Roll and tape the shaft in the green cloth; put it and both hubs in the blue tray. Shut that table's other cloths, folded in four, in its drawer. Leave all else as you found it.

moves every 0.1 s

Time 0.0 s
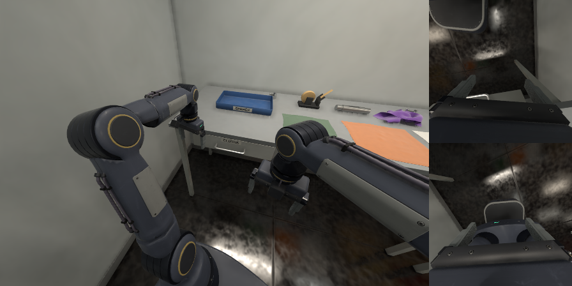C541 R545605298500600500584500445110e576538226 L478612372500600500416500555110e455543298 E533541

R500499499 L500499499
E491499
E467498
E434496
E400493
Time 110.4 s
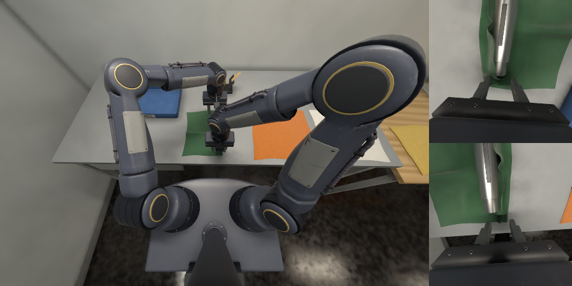C564 R508651312500600500600500500040e552533284 L503653367500600500400500500046e446566322 E500563

R500507498 L500508499
R500508498 L500509499
R499508499 L500510499
R499507499 L500508499
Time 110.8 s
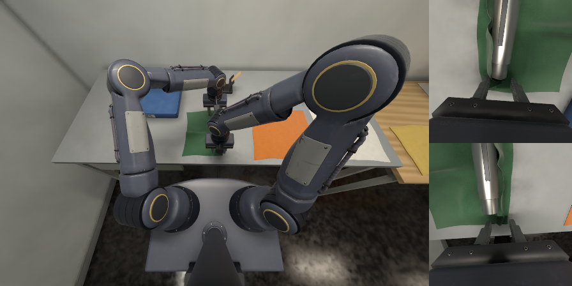C564 R508654311500600500600500500040e549534286 L504657367500600500400500500046e446568323 E500563

R499505499 L500506499
R500503499 L499503499
hold
hold
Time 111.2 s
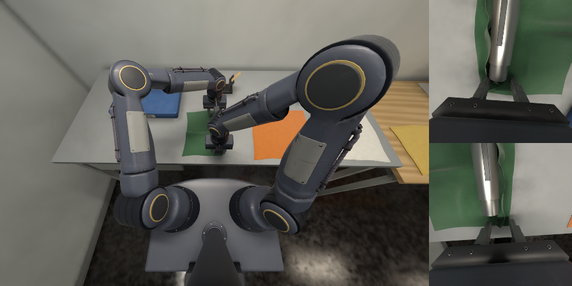C564 R508656311500600500600500500040e548535287 L503659367500600500400500500046e446568323 E500563

hold
R500499499500500500480 L501499499500500500474
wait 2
R500500499
hold
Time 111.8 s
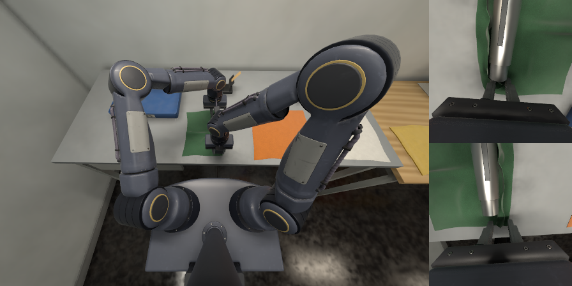C564 R508656311500600500600500500024e548535287 L504659367500600500400500500020e446568323 E500563

hold
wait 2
R500499499500500500490 L500500499500500500490
R500499499500500500490 L500500499500500500490
R500499499500500500490 L500499499500500500490
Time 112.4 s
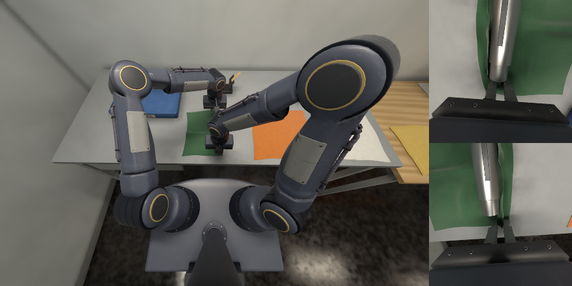C564 R508656311500600500600500500010e548535287 L504659367500600500400500500009e446569323 E500563

R500500499500500500494 L500499499500500500493
R500500499500500500495 L500499499500500500495
L500499499500500500495
hold
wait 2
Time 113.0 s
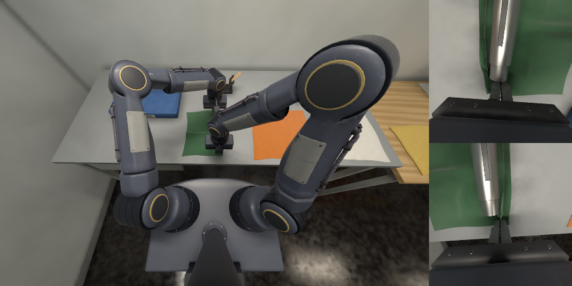C564 R508656311500600500600500500002e548535287 L504659367500600500400500500002e446569323 E500563

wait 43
R502496499 L502496500
R504493499 L505491500
R507491499 L508487501
R509490498 L510485501
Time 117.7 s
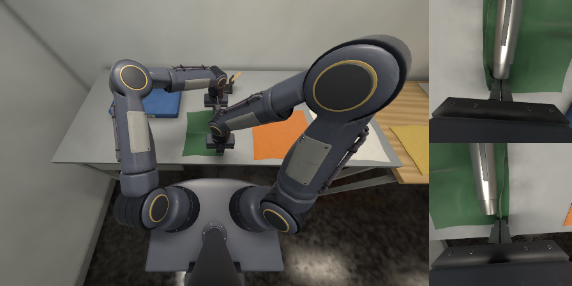C564 R510654311500600500600500500002e551534285 L505656367500600500400500500002e448568323 E500563

R510492498501500502500 L511487501500500502500
R510495498501500505500 L513489501500500504500
R511497499500500508500 L515494501500500506500
R512498499500500509500 L516496501500500508500
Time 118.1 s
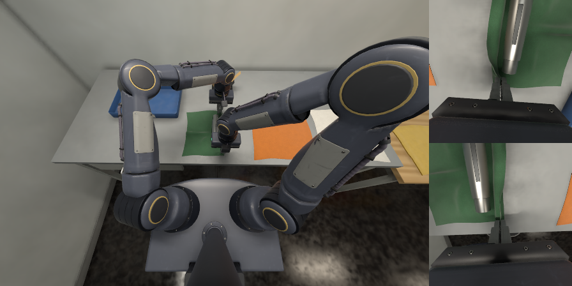C564 R514652311494600500600506500002e558532282 L511652368495600500400495500002e454568323 E500563

R513499499500500509500 L517498501501500509500
R513499499500500509500 L516499501501500510500
R513500499500500509500 L516500501500500510500
R512500499500500508500 L516499501500500509500
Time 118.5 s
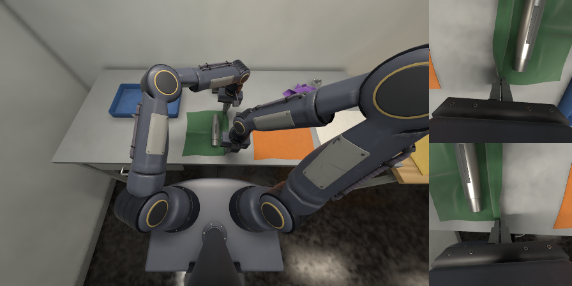C564 R519651311480598500598520500002e568533280 L517651369481598500402481500002e468571324 E500563

R509499499500500506500 L513499500500500507500
R505499499500500504500 L508499499500500505500
L503500500
L501500500
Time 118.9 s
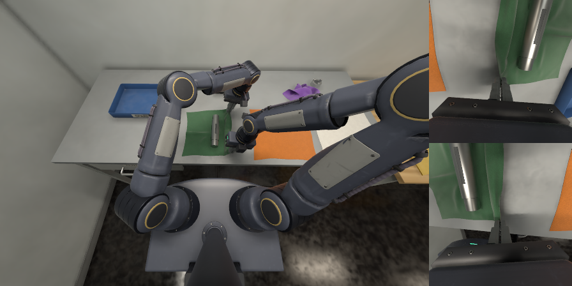C564 R522651311474597500597526500002e573533278 L521651369474596500404474500002e476575323 E500563

hold
hold
R500499499
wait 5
R500500499 L500499499
hold
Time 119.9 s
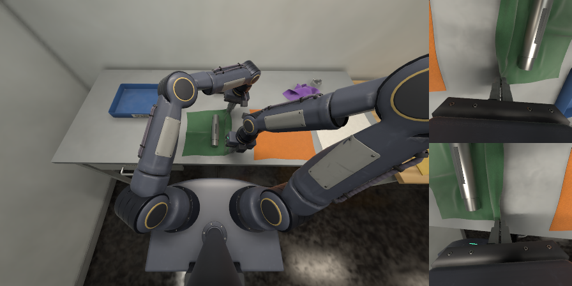C564 R522651311474597500597526500002e573533278 L522651369474597500403474500002e477575323 E500563

R501500499 L501500499
R502500499500500499500 L502500499500500499500
R503500499 L503500499
R504500499500500499500 L504500499501500499500
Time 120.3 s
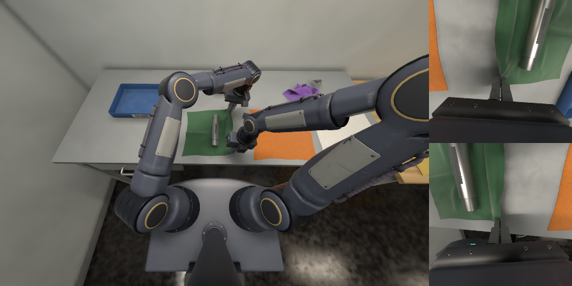C564 R523652311475597500597525500002e573533278 L523652369475597500403475500002e477575323 E500563

R505500499500500498500 L505500499501500499500
R506500499 L506500499500500498500
R506501499500500498500 L507500500
R508501499500500498500 L508501500500500498500
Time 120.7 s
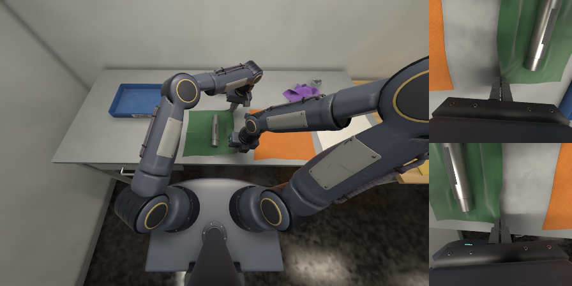C564 R526652311478597500597523500002e574533277 L526652369477597500403477500002e478576323 E500563

R508501499500500498500 L509501499500500498500
R509501499500500498500 L509500499500500497500e502506502
R510501499500500497500 L510500499500500497500e502507502
R510501499500500497500 L510501500501500497500
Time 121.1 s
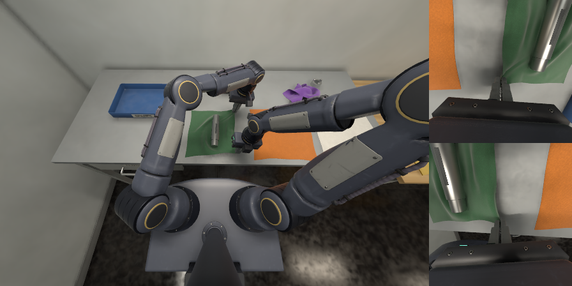C564 R530653311481598500598519500002e574533276 L530652370480598500402480499002e480578324 E500563

R510501498500500497500 L511501500501500497500
R511501498500500497500 L511501500500500497500
R511501499500500497500 L511501500500500497500
R511501499500500497500 L511501499500500497500
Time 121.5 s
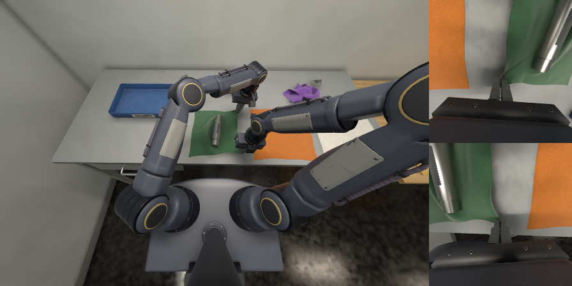C564 R535653311484599500599516500002e575533275 L534653370484599500401484499002e482580324 E500563

R510501498500500497500 L510500499500500497500
R510501498500500497500 L510500500501500497500
R509501499 L509500500
R509500499500500498500 L508500499500500498500
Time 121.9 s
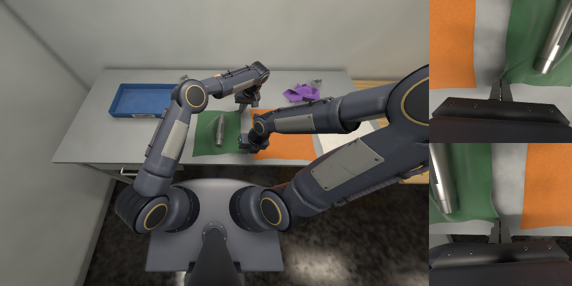C564 R539654311487599500599513500002e575533274 L539654370487599500401487499002e484581323 E500563

R508500499500500498500 L508500499500500498500
R506500499500500498500 L507501500500500498500
R506500499500500498500 L506500500500500498500
R505500499 L504500500500500498500
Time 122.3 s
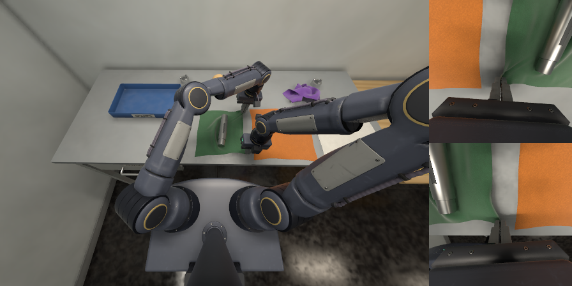C564 R542654311490599500599510500002e576533274 L541654370490599500401490500002e486583323 E500563

R504500499500500498500 L503500499
R503500499 L503500499
L502499499501500499500
L501499499
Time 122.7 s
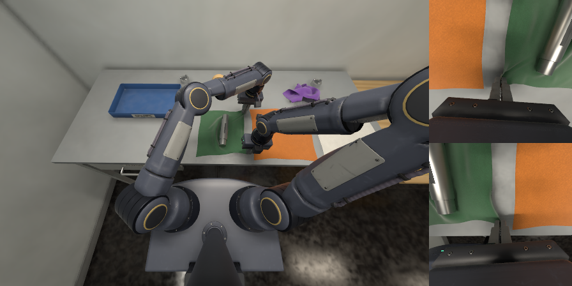C564 R543654311491600500600509500002e575532274 L543654370491600500400491500002e486583323 E500563

R500500499
hold
hold
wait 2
R497497499501500498500 L499498499500500498500
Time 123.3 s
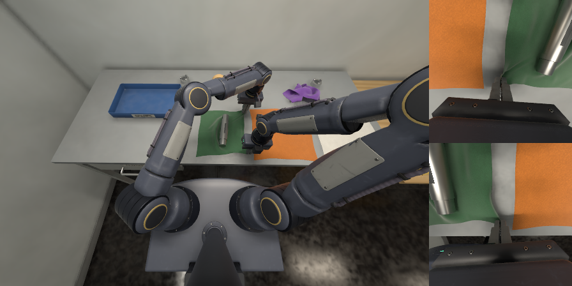C564 R543655311491600500600509500002e575533274 L543654370491600500400491500002e486583323 E500563

R494495499501500496500 L499497499500500497500
R490491499500500495500 L497494499500500495500
R488486500500500494500 L496491499500500494500
R488482500500500494500 L494486499500500493500
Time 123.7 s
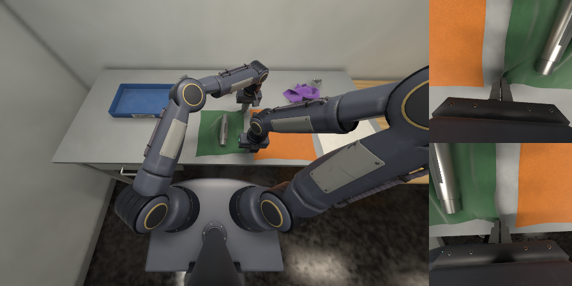C564 R540651311498600500600502500002e573532273 L542653370497600500400497500002e482580324 E500563

R490480499500500494500 L493483499500500494500
R489480499500500494500 L491481499500500494500
R487481499500500494500 L489483499500500494500
R485483499499500494500 L487484499500500494500
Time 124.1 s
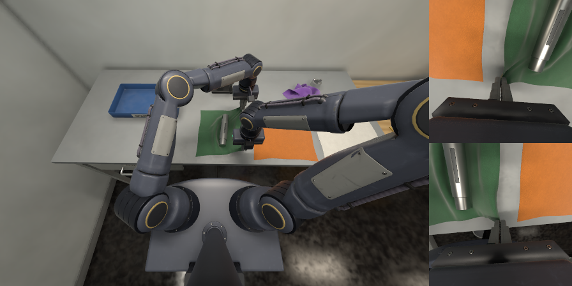C564 R535643311506600501600494500002e571530270 L538646370505600500400505500002e473574324 E500563

R485485499499500494500 L486485499500500494500
R483486499500500494500 L485485499500500494500
R482487499500500494500 L485487499500500494500e473493501
R481488499500500494500 L484489499500500494500
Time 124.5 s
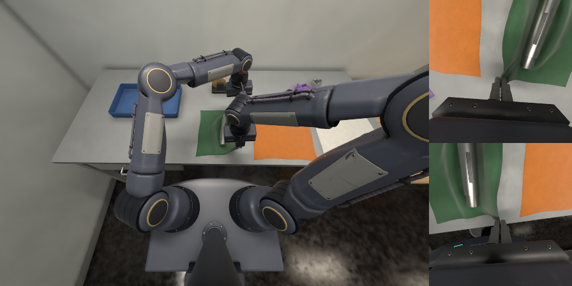C564 R529637311515599500599485500002e567530272 L533640370514599500401514500002e462570324 E500563

R480491499500500494500 L483491500500500493500
R480493499500500494500 L482493499500500493500
R479495499500500494500 L481495499500500493500
R479498499500500494500 L481498499500500493500
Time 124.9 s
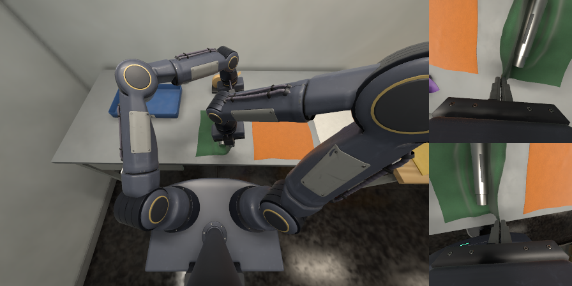C564 R520635311523597500597477500002e559530276 L525638370523597500403523500002e450567323 E500563

R479500499500500494500 L481499499500500493500
R480502499500500493500 L482501499500500493500
R480504499500500493500 L482504499500500493500
R481507499500500493500 L483506499500500492500
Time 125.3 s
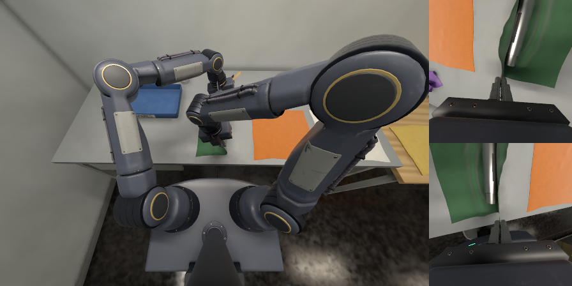C564 R512636311533594500594467500002e547532282 L518639370533594501406533500002e439567321 E500563

R482509499500500493500 L485508499500500492500
R483511499500500492500 L486510500500500491500
R485513499500500492500 L488511500500500491500
R487515499500500492500 L489513499500500490500
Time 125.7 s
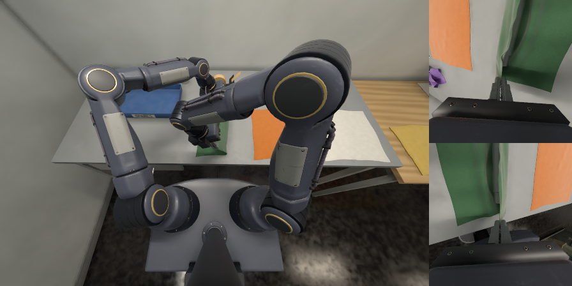C564 R505640311543590500590457500002e534537286 L512643370545589501411545500002e428570320 E500563

R490517499500500491500 L493514499500500489500e474522501
R492518499500500490500 L496516499500500488500
R495519500500500490500 L498515499500500488500
R499519499501500490500 L501513499500500489500
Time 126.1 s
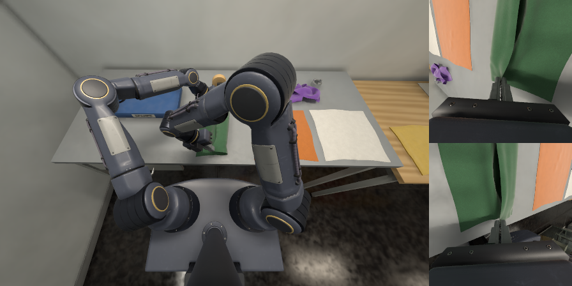C564 R501648311556583499583444500002e521544290 L510649370559581501419559500002e418579320 E500563

R503518499501500490500 L503510499500500491500
R506513499500500491500 L503508499500500494500
R508508499500500493500 L501508499500500496500
R508505499 L499506499
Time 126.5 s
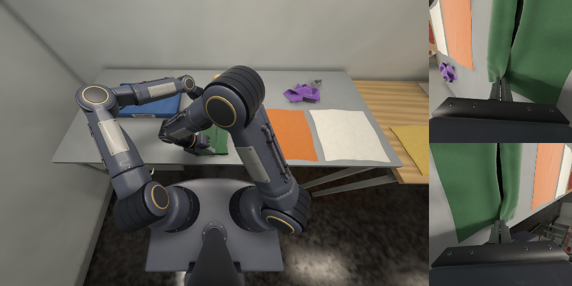C564 R503654311566575500575434500002e512550292 L510653370567575501425567500002e414586321 E500563

R508505499500499499500 L498506498
R508506499 L497506499
R506505499500500500500 L497505500
hold
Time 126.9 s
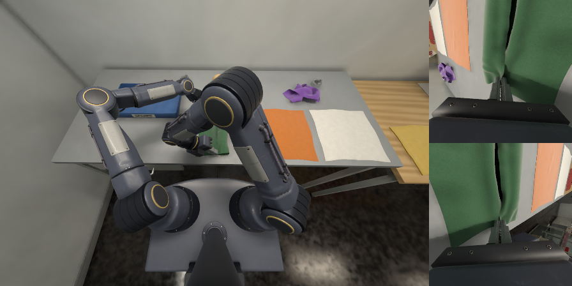C564 R506656311567574500574433500002e512551292 L509656370567574500426567500002e413588321 E500563

hold
hold
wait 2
R502500499
L502499499
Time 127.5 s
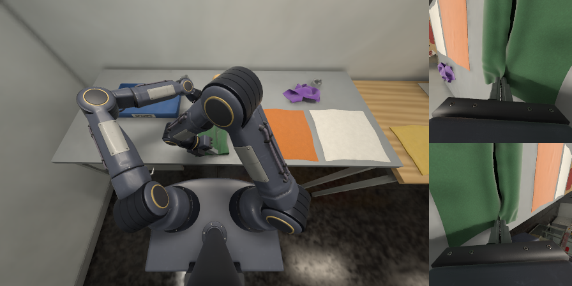C564 R506656311567574500574433500002e512551293 L509656370567574500426567500002e413588321 E500563

hold
hold
hold
R502500499 L503500499
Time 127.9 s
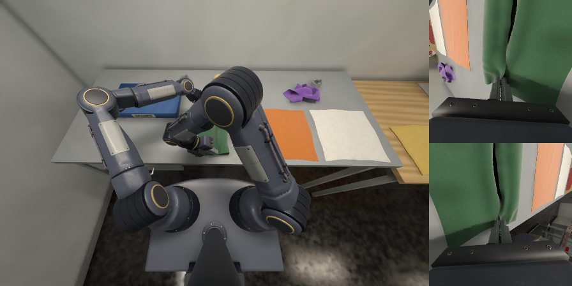C564 R506656311567574500574433500002e512551293 L509656370567574501426567500002e413588321 E500563

R504500499 L505500499
R505500500 L506500499
R505500500 L507500499
R504500499 L507500499
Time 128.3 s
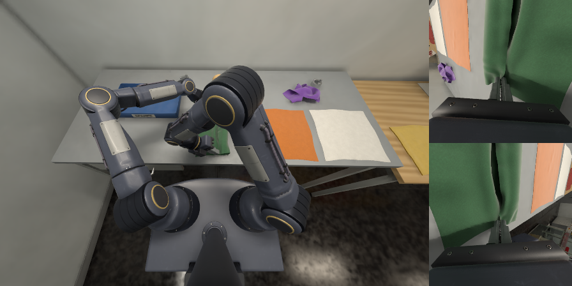C564 R507656311567574500574433500002e512550293 L511656370567574501426567500002e415588322 E500563

R504499499 L506500499
L504500499
L502500499
hold
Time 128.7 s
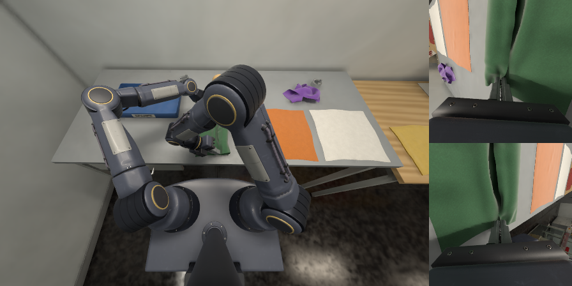C564 R508656311567574500574433500002e513550293 L512656370567574501426567500002e416588322 E500563

hold
R501500499500500500511 L501499499500500500511
hold
hold
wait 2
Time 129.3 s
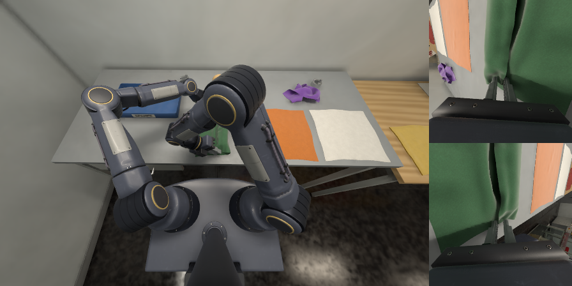C564 R508656311567574500574433500013e513550293 L513656370567574500426567500013e416588322 E500563

hold
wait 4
R499495499 L499495499
R497491499 L497490499
R495487499 L495486499
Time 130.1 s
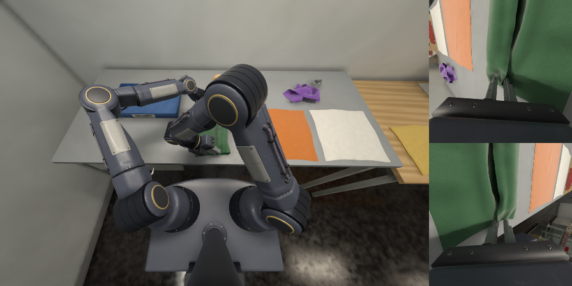C564 R507654311567574500574433500013e513549292 L512654370567574500426567500013e415587322 E500563

R494484499 L493484499
R495482500 L493482499
R498482501 L493483498
R501483503500500501500 L494484497499500500500e494496495
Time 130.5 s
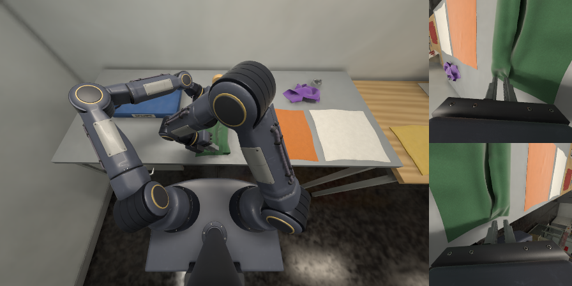C564 R505647311567574500574433500013e516547290 L508647370567574501426567500013e413583319 E500563

R504486505500500502500 L494489495496499499500
R508487507500500507500 L494491494492496498500
R511488508500500511500 L494492493489494497500
R516486511500500515500 L495492491487492496500
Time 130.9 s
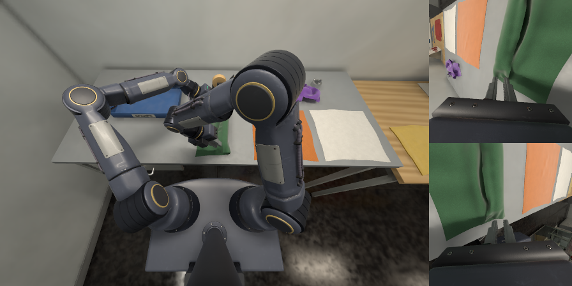C564 R509642315558582500582442500013e525542289 L506643367570572496429569487013e410582317 E500563

R520484515500500517500 L493494489485492496500
R523483517501500518500 L492494488484492495500
R525483518501500518500 L492494488484491495500
R524484519500500518500 L492494488485491496500
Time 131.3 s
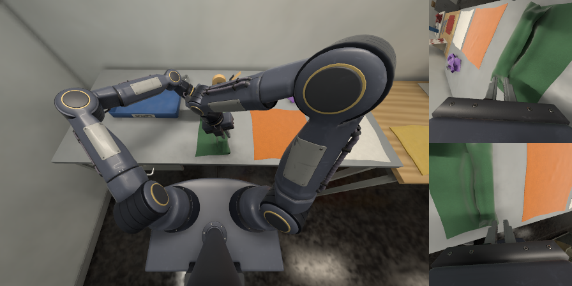C564 R518635322535594500594465500013e546534285 L502641363575565490436567462013e406583314 E500563

R524484521500500517500 L492494488484492496500
R525485526502500516500 L492493488484492495500
R525486530503500514500 L492494489484492495500e487507492
R526487537505500513500 L492494489484491495500e487505491
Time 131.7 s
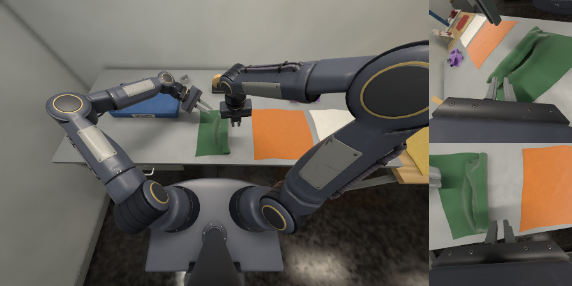C564 R528629334512599503599488500013e563532280 L498639358581557485447560440013e401584311 E500563

R526489541506500512500 L492494488484491495500e488504491
R526490542507499511500 L492493489485492496500e489503491
R525490543507499511500 L491493489484492496500
R524490542507500510500 L492493489484492495500
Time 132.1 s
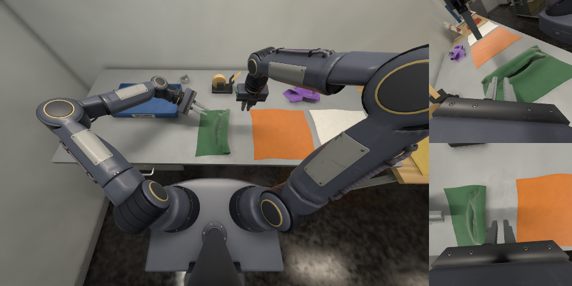C564 R538625352496599512600504500013e571533280 L494636354586548484459547422013e396585307 E500563

R524490542507500510500 L492494489485492495500
R523491543507499511500 L492494489485492495500
R523491545507499511500 L491493489484491495500
R517493546507500512500 L491493489484491495500
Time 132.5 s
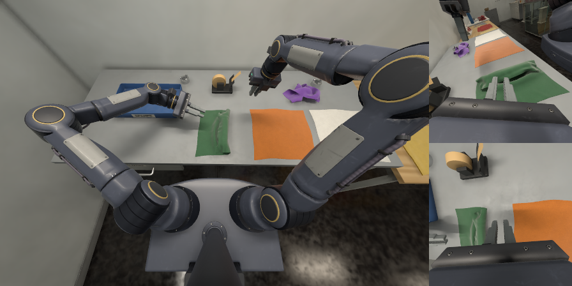C564 R548621371481596521598519502013e576537286 L491634350591538485473530409013e391585301 E500563

R510495546507501513500 L492494490485492496500
R503498548506503515500 L491494490484492496500
R495501548506504516500 L492494490485492495500
R490503548506504517500 L492494491487493496500
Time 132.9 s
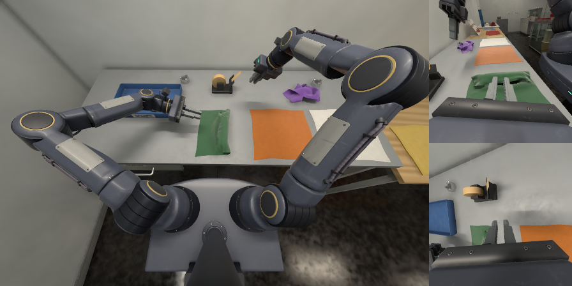C564 R548621391462588529592540501013e580545298 L487631346595529489486510402013e387585296 E500563

R488503548506504517500 L494495493489494496500e492503490
R489503543505503515500 L496497495492496497500e494504493
R490502534504503512500 L498498496495497498500e496502495
R493501523503502509500 L499498497e499500498
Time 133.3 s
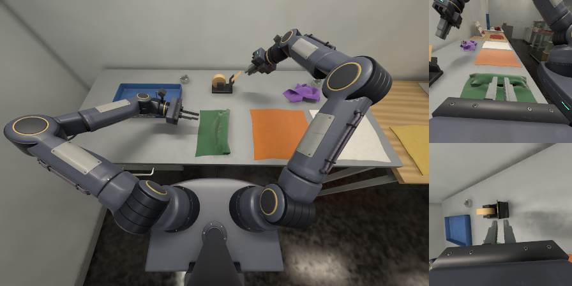C564 R544622408447576536582557500013e582557310 L486630344597524492492500400013e384585292 E500563

R495500514502501506500 Le500502501
hold
R499499501
hold
hold
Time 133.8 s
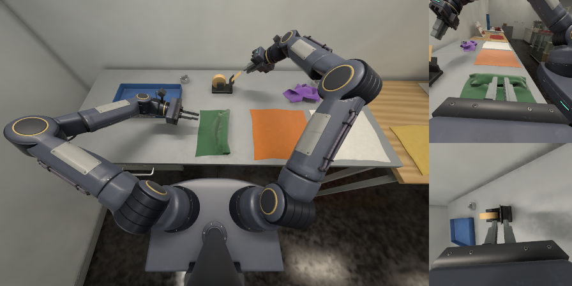C564 R543623411444574537580560500013e582561313 L486630344597524492492500400013e384585292 E500563

hold
hold
hold
R499499498
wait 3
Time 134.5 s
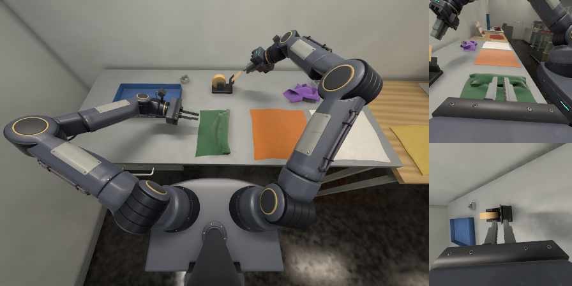C564 R543623411444574537580560500013e582561313 L486630344597524492492500400013e384585292 E500563

L504501498500500500540
L509502498500500500540
L518504497500500500540
L525505496500500500540
